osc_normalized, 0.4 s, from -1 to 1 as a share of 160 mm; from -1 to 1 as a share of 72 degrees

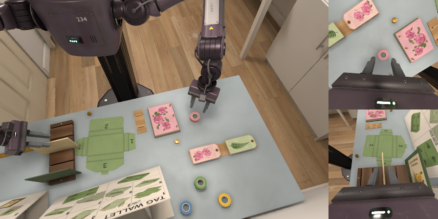R 517 -117 138, -16 62 -77, 97 26 0, 26. L 353 472 97, 19 -12 -97, -39 -92 4, 46. Base. Camera 768 359 849, -47 -4 -88, -1 100 -4

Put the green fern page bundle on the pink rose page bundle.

[0.003, 0.004, -0.150, 0.000, 0.002, -0.005, 1.00, 0.000, 0.000, 0.000, 0.000, 0.000, 0.000, 0.16, 0.000, 0.000, 0.000]
